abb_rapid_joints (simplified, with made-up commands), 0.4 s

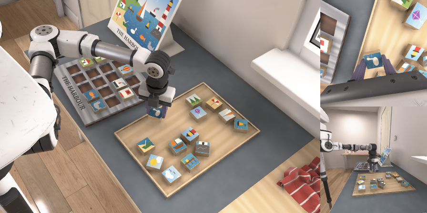R joints -58 87 90 125 93 92 -93, 636 -31 67, 0 0 -100, 45 -90 0, 44. Torso joints 585. Base. Camera 100 -552 982, 47 44 -76, 71 -71 3
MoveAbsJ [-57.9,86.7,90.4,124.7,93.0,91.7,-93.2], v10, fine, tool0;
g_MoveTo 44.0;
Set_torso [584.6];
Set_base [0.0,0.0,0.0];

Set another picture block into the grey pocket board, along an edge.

MoveAbsJ [-67.4,87.9,88.4,127.6,90.7,92.6,-63.2], v150, fine, tool0;
g_MoveTo 34.0;
Set_torso [585.9];
